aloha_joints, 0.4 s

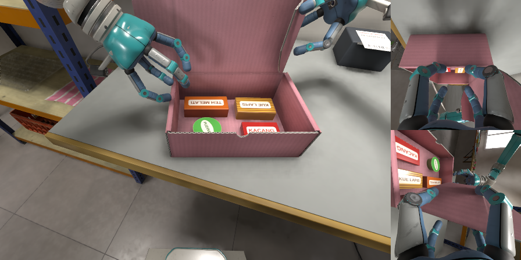R joints 54 40 -54 54 139 -82 -54, 506 -159 961, -25 91 -34, 62 42 66, 86, tips 0 -49 123, 53 0 123, 0 49 123, -50 0 123. L joints 60 44 -78 96 96 -38 -84, 434 47 885, 1 -67 -74, 70 53 -47, 51, tips 0 31 122, 32 0 123, 0 -33 123, -34 0 123. Torso joints 502. Base. Head 1 51. Camera 151 2 1090, 63 1 -78, 2 -100 0
[1.056, 0.766, -1.363, 1.679, 1.682, -0.656, -1.471, 0.40, 0.000, 0.031, 0.122, 0.032, 0.000, 0.123, 0.000, -0.033, 0.123, -0.034, 0.000, 0.123, 0.942, 0.699, -0.940, 0.945, 2.434, -1.431, -0.943, 0.68, 0.000, -0.049, 0.123, 0.053, 0.000, 0.123, 0.000, 0.049, 0.123, -0.050, 0.000, 0.123, 0.502, 0.000, 0.000, 0.000, 0.024, 0.889]

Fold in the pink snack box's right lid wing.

[1.036, 0.751, -1.368, 1.655, 1.682, -0.644, -1.488, 0.55, 0.000, 0.050, 0.124, 0.042, 0.000, 0.126, 0.000, -0.034, 0.124, -0.034, 0.000, 0.123, 0.948, 0.669, -0.932, 0.891, 2.446, -1.449, -0.959, 0.69, 0.000, -0.050, 0.123, 0.052, 0.000, 0.123, 0.000, 0.050, 0.123, -0.050, 0.000, 0.123, 0.502, 0.000, 0.000, 0.000, 0.024, 0.889]
